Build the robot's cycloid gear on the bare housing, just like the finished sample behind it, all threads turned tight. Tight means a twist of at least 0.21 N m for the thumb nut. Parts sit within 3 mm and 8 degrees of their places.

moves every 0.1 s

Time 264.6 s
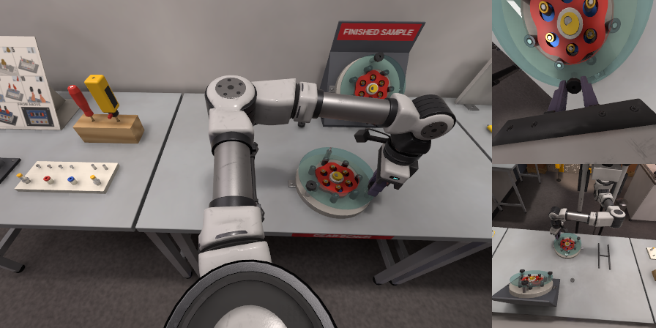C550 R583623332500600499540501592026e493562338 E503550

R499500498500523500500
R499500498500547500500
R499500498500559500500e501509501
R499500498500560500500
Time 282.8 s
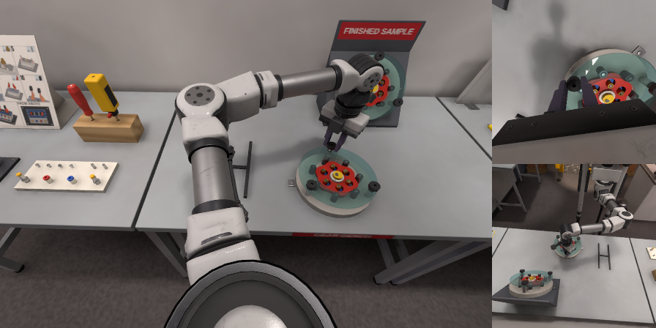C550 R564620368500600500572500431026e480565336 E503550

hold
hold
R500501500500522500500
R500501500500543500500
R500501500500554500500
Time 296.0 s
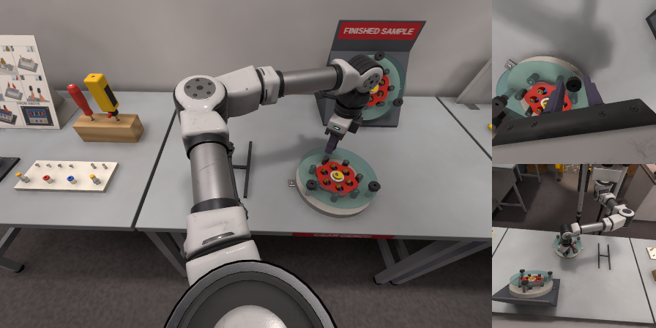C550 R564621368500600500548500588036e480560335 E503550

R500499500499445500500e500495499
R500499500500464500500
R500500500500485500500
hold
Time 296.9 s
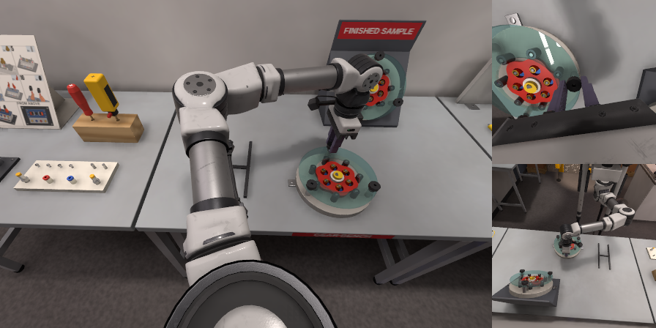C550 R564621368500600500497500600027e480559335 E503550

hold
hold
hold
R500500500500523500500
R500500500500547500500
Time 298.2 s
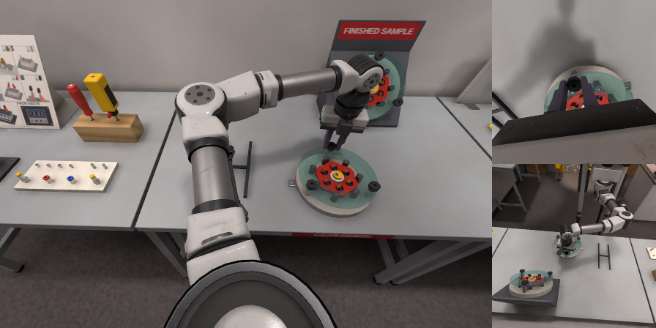C550 R564621368500600500599500483026e480564336 E503550

R500500500500559500500
R500500500500559500500
R500500500500560499500
R500500500500560499500
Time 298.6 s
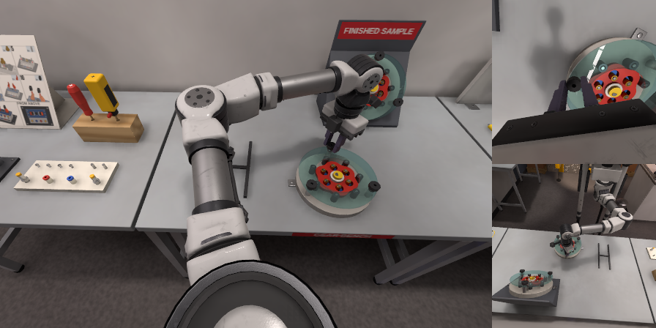C550 R564621368500600500544500410026e480566336 E503550

R500500500500559499500
R500500500500559500500
R500500500500560500500
R500500500500560500500e501508501
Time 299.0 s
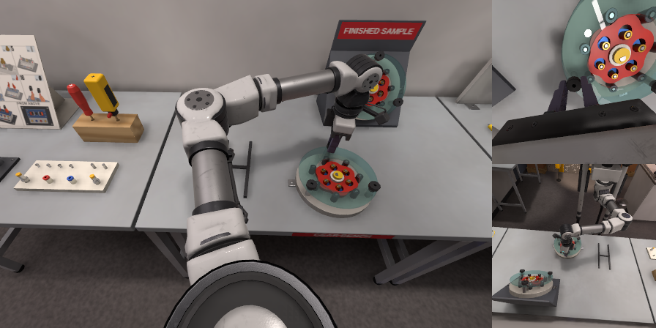C550 R564621368500600500463500407026e480567336 E503550

R500500500500559500500
R500500500500559500500
R500500500500559499500
R500500500500560499500
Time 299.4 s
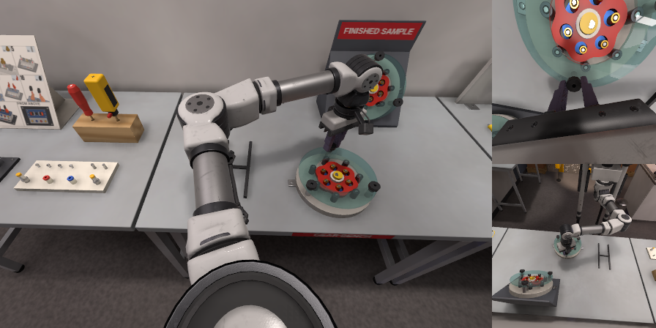C550 R564621368500600500407500464026e480570336 E503550

R500500500500560499500
R500500500500560500500
R500500500500559500500
R500500500500559499500
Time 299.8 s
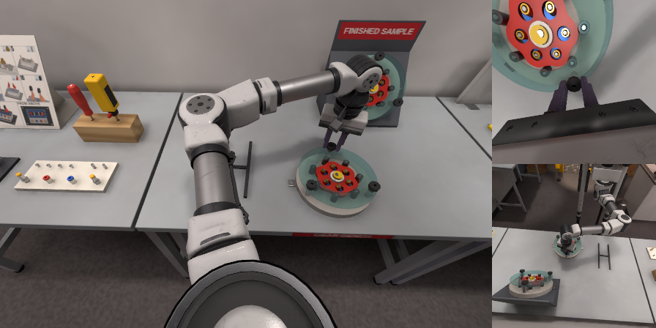C550 R564621368500600499411500546026e480570337 E503550

R500500500500559499500
R500500500500556499510
R500500500500536500500
R500500500500515500500
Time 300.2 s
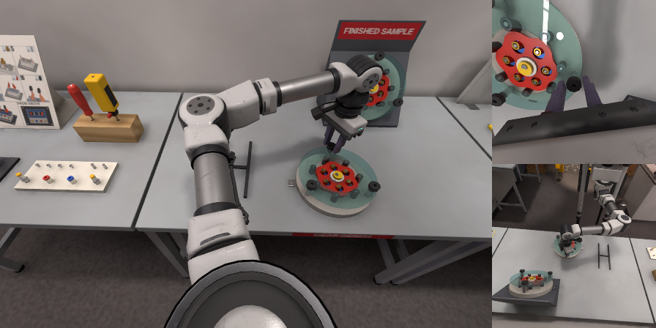C550 R564621368500600500454500589033e480571337 E503550

hold
hold
hold
R500500500500477500500
R500500500500453500500e500501500
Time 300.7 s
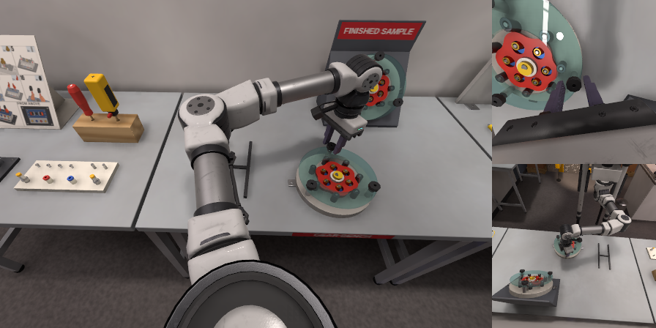C550 R564621368500600500447500585036e480571337 E503550

R500500500500441500500
R500500500500441500500
R500500500500441500500
R500500500500441500500
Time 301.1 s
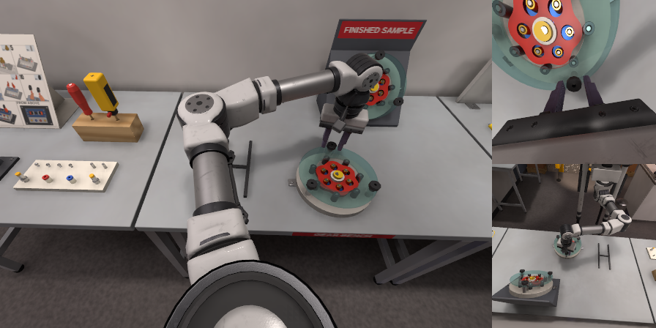C550 R564620368500600500402500518036e480569336 E503550

R500500500499440500500e500499500
R500500500499440500500
R500500500500441500500
R500500500500441501500
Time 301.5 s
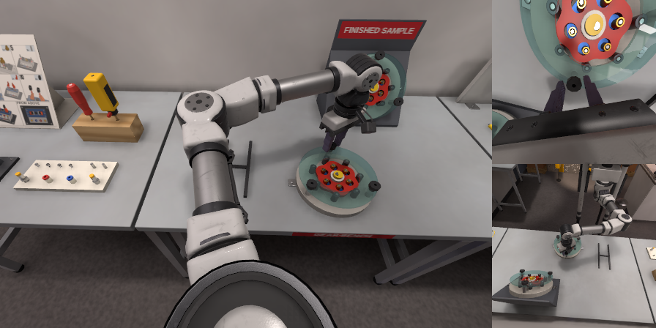C550 R564620368501600500421501439036e480568336 E503550

R500500500500441500500e500499500
R500500500500441500500
R500500500500441500500
R500500500500440500500
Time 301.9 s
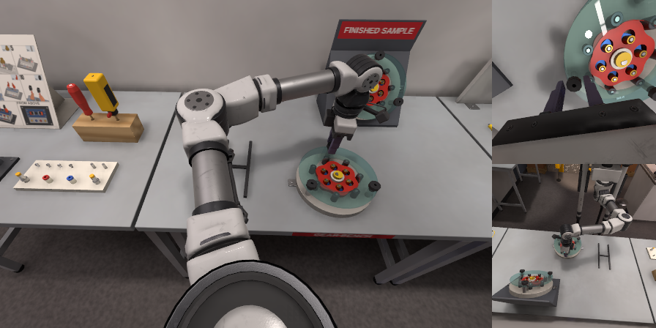C550 R564621368500600500492500400036e480567336 E503550

R500500500500440500500
R500500500500441500500
R500500500500441500500e500499500
R500500500500441500500
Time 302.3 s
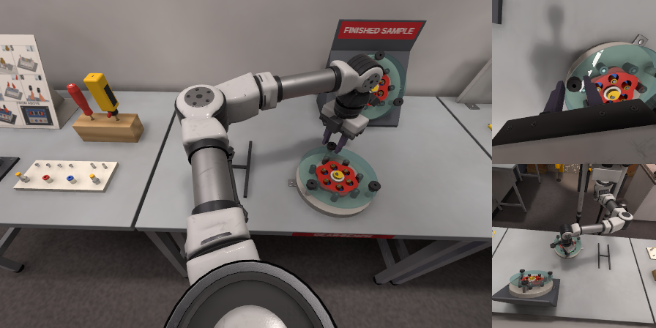C550 R564621368500600501568501427036e480566336 E503550

R500500500500440500500
R500500500500440500500
R500500500500441500500
R500500500500441500500
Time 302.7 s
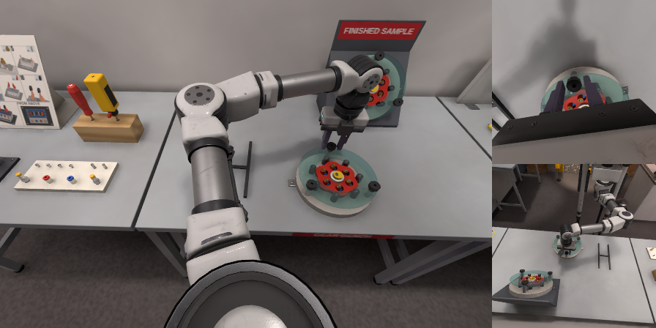C550 R564621368500600501600500502036e480564336 E503550

R500500500499441500500
R500500500499441500500
R500500500500440500500
R500499500500440501500e500495499
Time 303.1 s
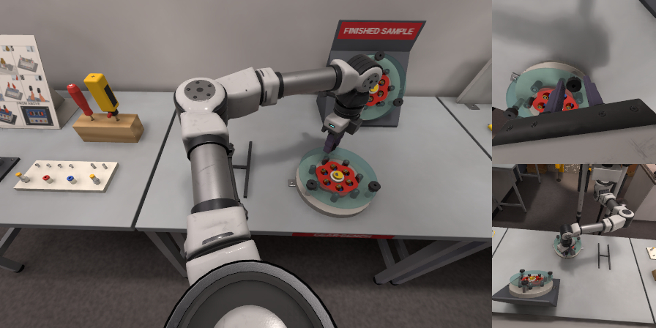C550 R564621368500600500565500576036e480561336 E503550

R500500500500441500500
R501500500500445500500
R500500500500464500500
R500499499500485500500
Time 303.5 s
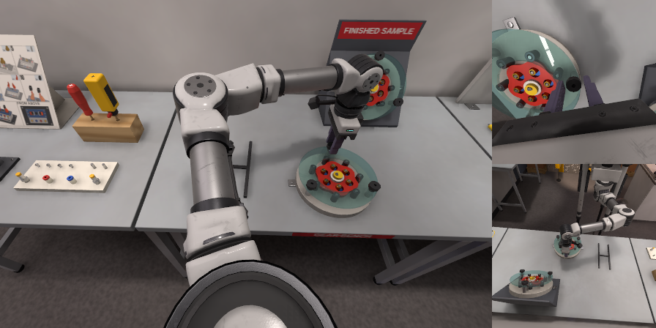C550 R564621368500600500500500600036e480559335 E503550

hold
R500500500500500500464
hold
hold
hold
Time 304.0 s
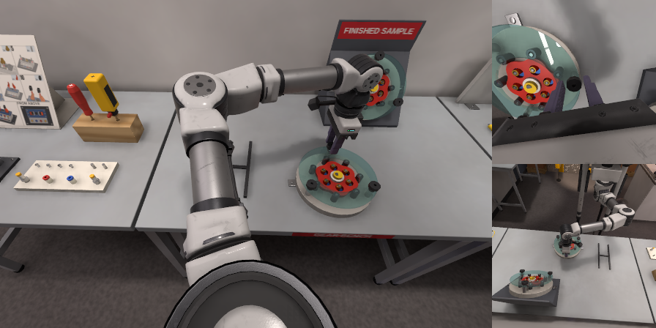C550 R564621368500600500497500600029e480559335 E503550

hold
hold
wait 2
R500500500500523500500
R500501500500547500500
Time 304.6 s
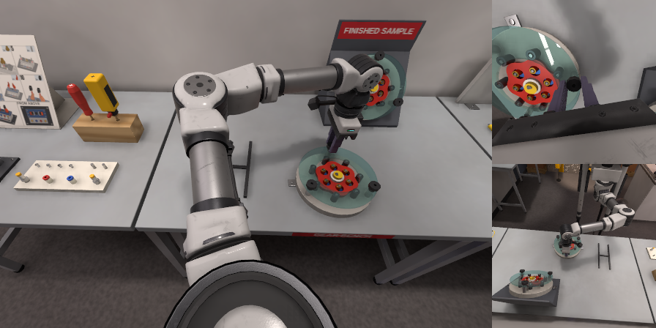C550 R564621368500600500499500600027e480559335 E503550

R500501500500559500500
R500501500500559500500
R500501500500559500500
R500501500500559500500e499509501
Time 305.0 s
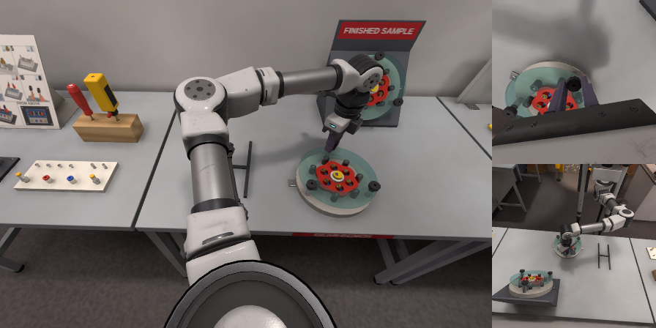C550 R564621368500600500579500562027e480562336 E503550

R500501500500559500500
R500501500500560500500
R500501500500560500500
R500501500500559500500
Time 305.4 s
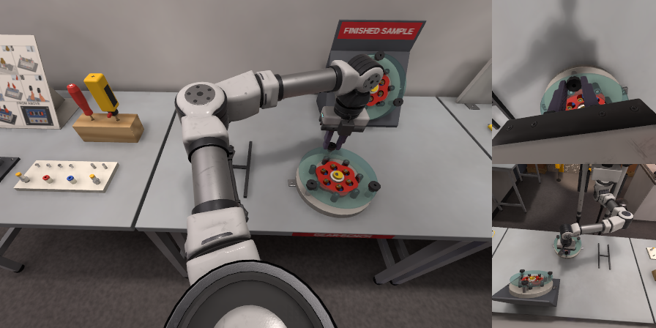C550 R564621368499600500600501493027e480564336 E503550

R500501500500559500500
R500501500500560499500
R500501500500560499500
R500501500500559500500
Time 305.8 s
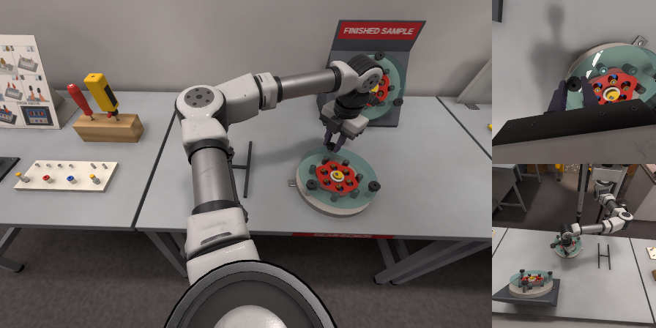C550 R564621368500600501553501415027e480566336 E503550

R500501500500559500500e501507501
R500501500500559500500
R500501500500560500500
R500501500500560500500
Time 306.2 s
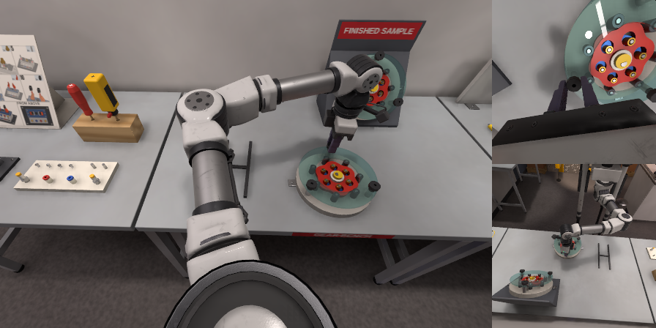C550 R564621368500600500473500404027e480568336 E503550

R500501500500559500500
R500501500500559500500
R500501500500560500500
R500501500500560499500
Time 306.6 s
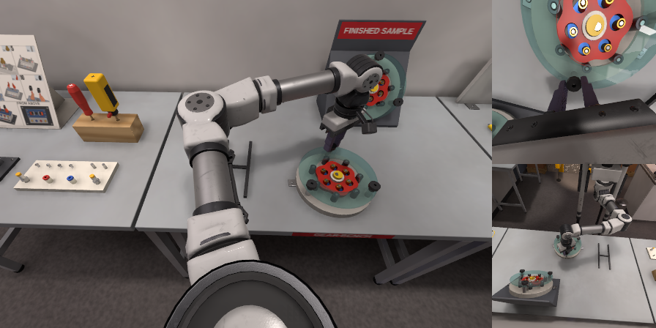C550 R564621368500600500411500455027e480569336 E503550

R500501500500559499500
R500501500500559500500
R500501500500560500500e502507501
R500501500500560500500
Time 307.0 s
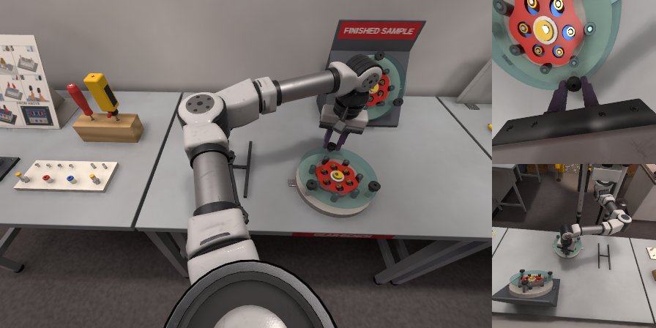C550 R564621368500600500407500536027e480571337 E503550

R500501500500559500500
R500501500500555500510
R500501500500536500500
R500501500500515500500
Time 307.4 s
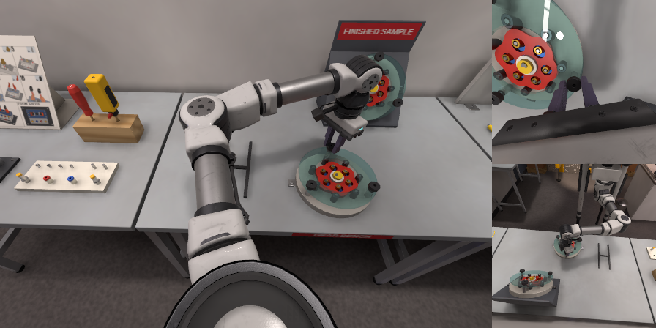C550 R564621368500600500453500588027e481572337 E503550

hold
hold
hold
hold
hold
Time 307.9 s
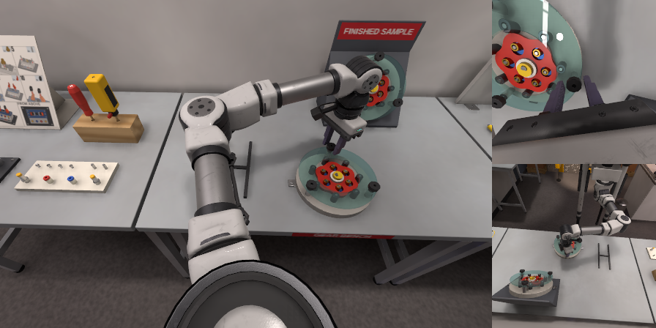C550 R564622368500600500456500590037e480572337 E503550

R500499500500477500500
R500499500500454500500
R500500500500442500500
R500500500500441500500
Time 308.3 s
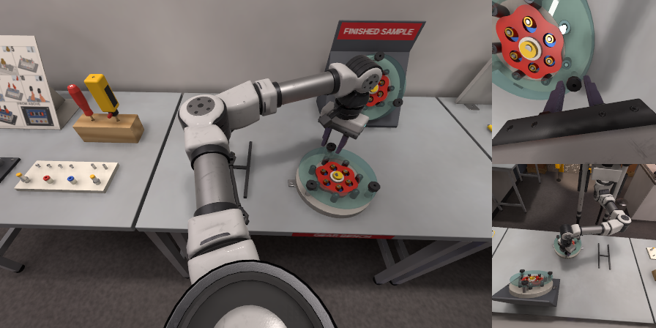C550 R564621368500600500418500557037e480571337 E503550

R500500500500440500500
R500500500500440500500e500500500
R500500500500441500500
R500500500500441500500
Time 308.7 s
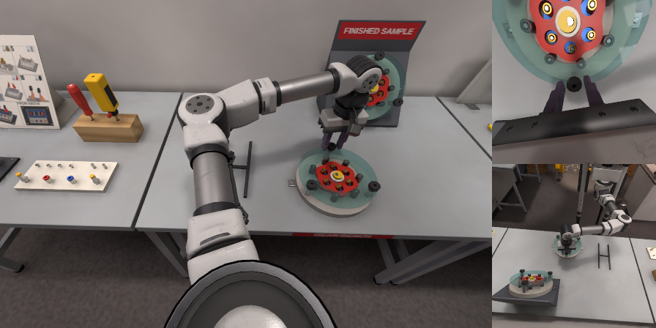C550 R564621368500600500401500487037e480570337 E503550

R500500500500441500500
R500500500500441500500
R500500500499441500500
R500500500499441500500e500500500
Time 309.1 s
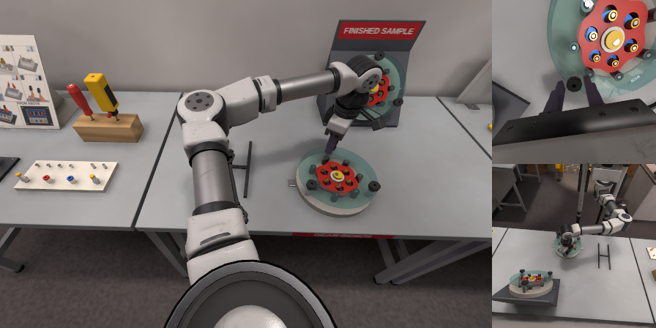C550 R564621368500600500452500412037e480568336 E503550

R500500500500440500500
R500500500500440500500
R500500500500441500500
R500500500500441500500
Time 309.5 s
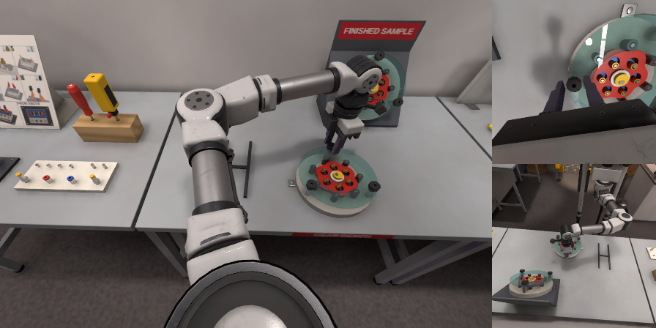C550 R564621368500600500523500403037e480567336 E503550

R500500500500441501500
R500500500500441500500
R500500500500441500500e500499500
R499500500500441500500
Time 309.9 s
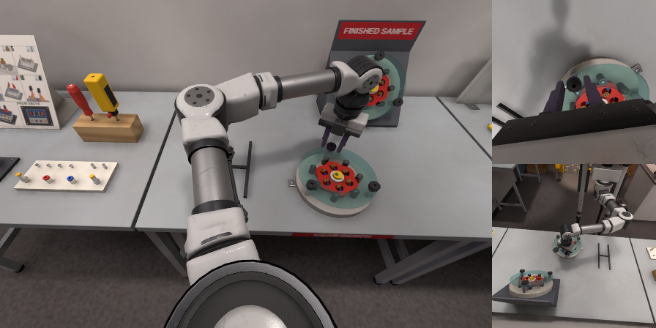C550 R564621368500600501587500451037e480565336 E503550

R500500500500441500500
R500500500500440500500
R500500500499440500500
R500500500499441500500
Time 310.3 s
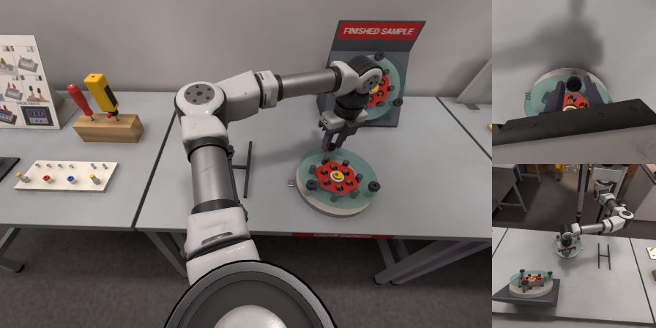C550 R564621368500600500591500542037e480564336 E503550

R500500500500441500500
R500500500500445501500
R500500500500464501500
R501500500500485500500
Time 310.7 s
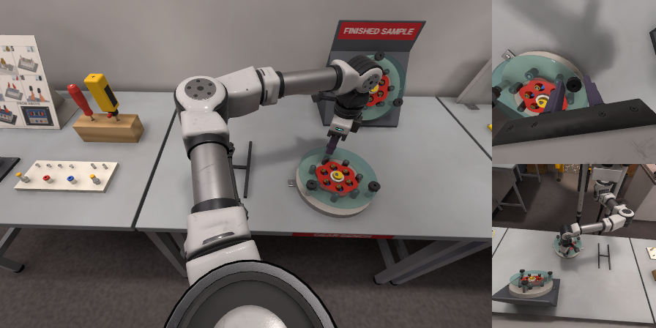C550 R564621368499600500541500591037e480561336 E503550

hold
R500499500500500500464
hold
R500500500
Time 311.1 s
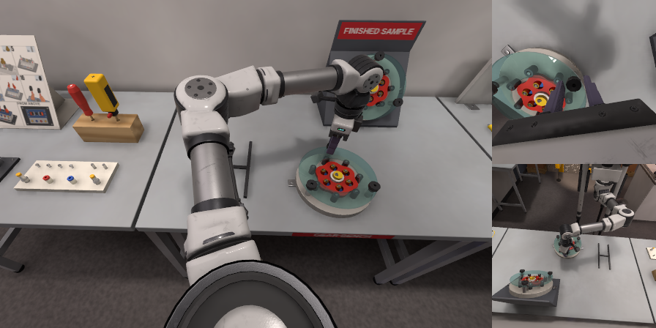C550 R564621368499600500539500592033e480561336 E503550

hold
hold
hold
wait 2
R500500500500522500500e500507501
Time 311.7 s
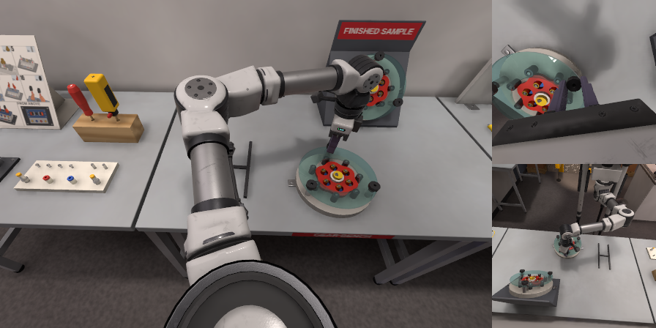C550 R564621368499600500540500591026e480561336 E503550

R500501500500545500500
R500501500500557499500
R499500500500557499500
R500501501500557500500
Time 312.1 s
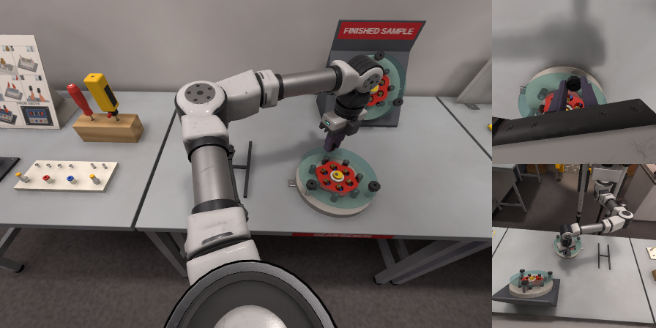C550 R564621368499600500593501537025e480564336 E503550

R500501501500557500500
R500501501500558499500
R500501501500558499500
R500501501500557499500
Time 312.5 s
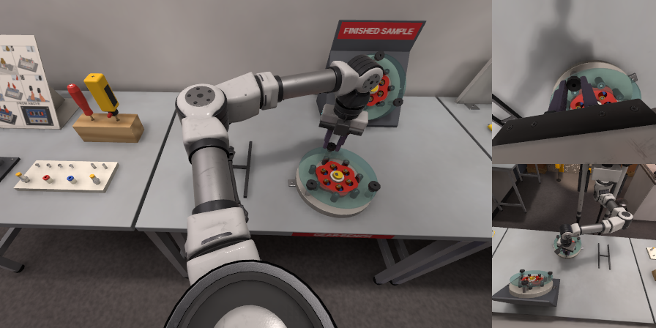C550 R564621368499600500591501458025e480565336 E503550

R500501501500557499500
R500501501500558499500
R501501501500558499500
R501501500500557499500
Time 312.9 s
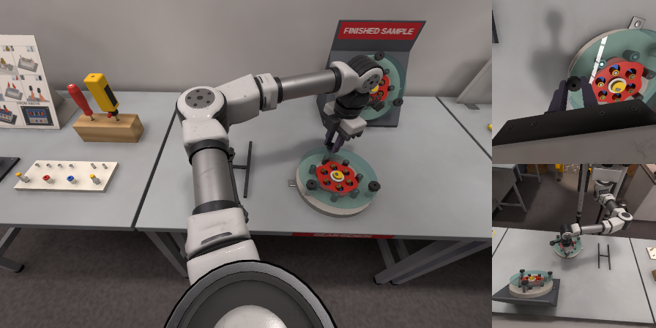C550 R564621368499600500532501405025e480566336 E503550

R501501500500557499500
R501501500500557499500e498507500
R501501500500558499500
R501501500500558499500
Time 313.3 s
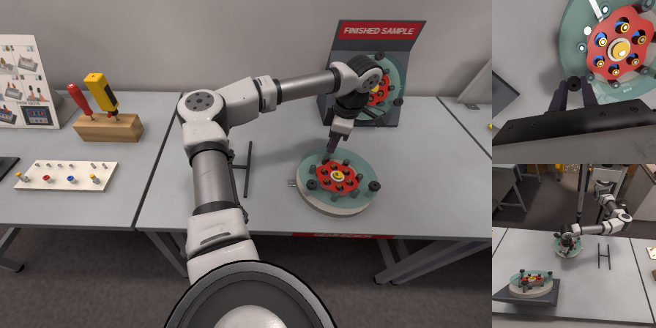C550 R564621368500600501454501411025e480568336 E503550

R501501500499558499500
R501501500499557499500
R500501499500557500500
R500501499500553500500
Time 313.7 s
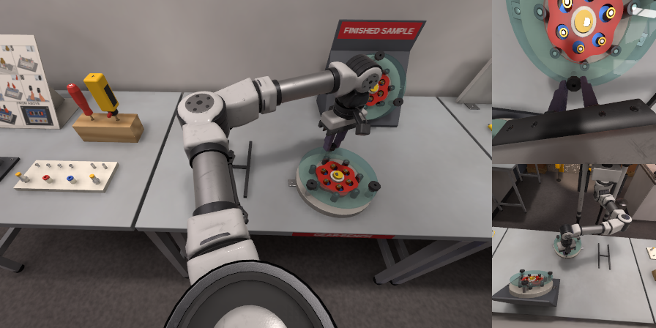C550 R564621368500600500407500462025e480569336 E503550

R500501499500549500500
R500501499500544500500
R500501499500539500500
R500501499500525500500
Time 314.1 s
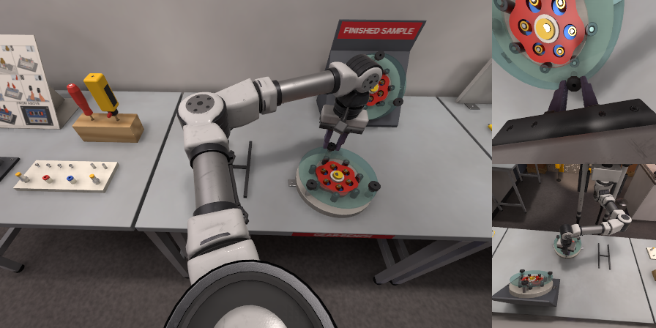C550 R564621368500600500404500528025e480570336 E503550

hold
hold
hold
R500501499500501500510
R500501499500501500508
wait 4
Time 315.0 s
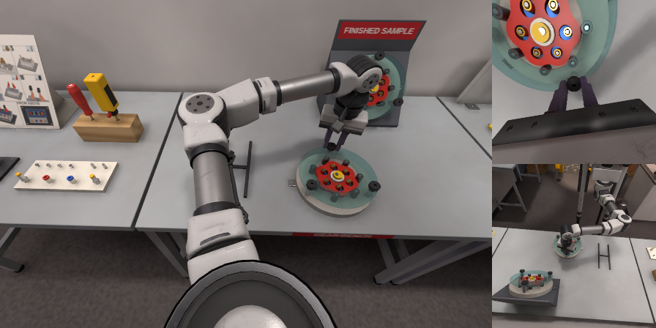C550 R564621368500600500405500532025e480570336 E503550

hold
hold
hold
hold
R500496501
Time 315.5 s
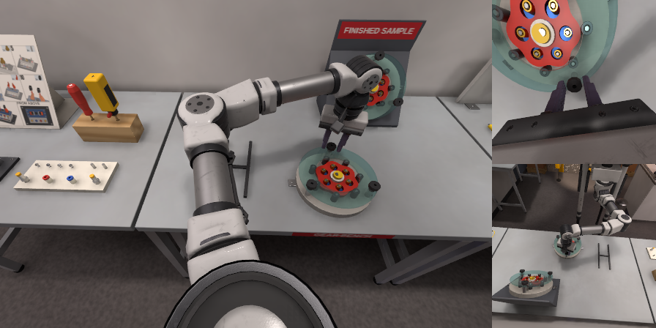C550 R564621368500600500405500532033e480570336 E503550

R500489501
R500480500e502493500
R501472499e503491500
R504466498499500500540e507484500
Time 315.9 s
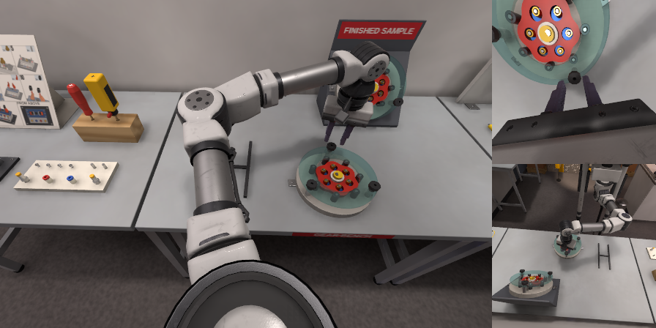C550 R564612368500600500405500532033e481567336 E503550

R509462497499500500540e511480500
R512464495500500500540e512477499
R514470494500500500540e513473498
R513479495500500500540e511476497
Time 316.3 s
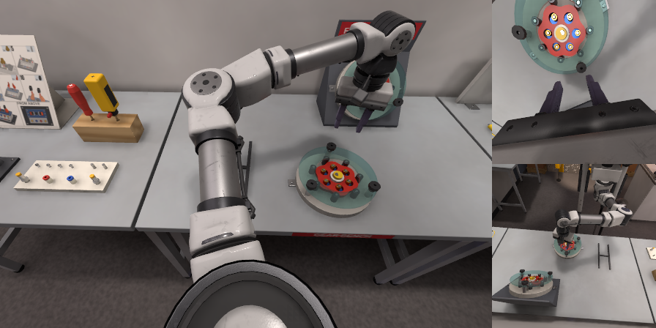C550 R569599366500600499405500532053e485558336 E503550

R511486497500500500540
R506493498500500500540
R502497499500500500537
hold
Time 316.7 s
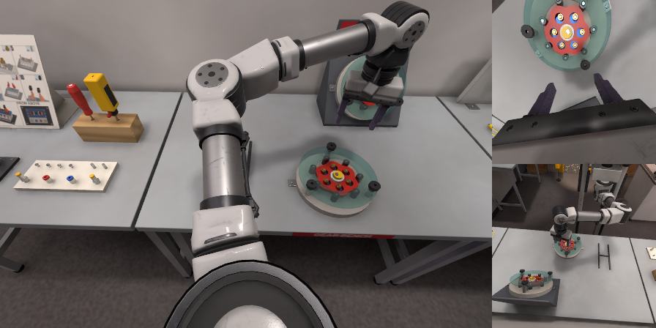C550 R571596365500600500405500532078e488554336 E503550

hold
hold
hold
hold
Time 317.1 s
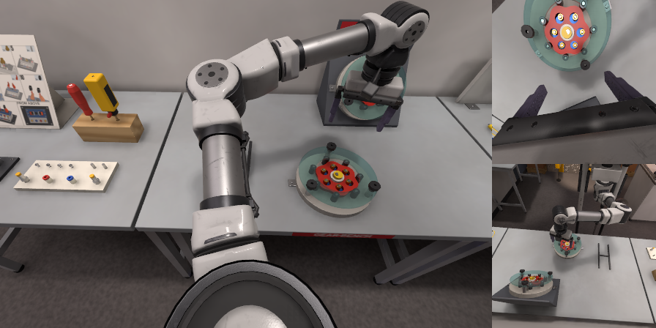C550 R571596365500600500405500532110e488554336 E503550

hold
hold
hold
hold
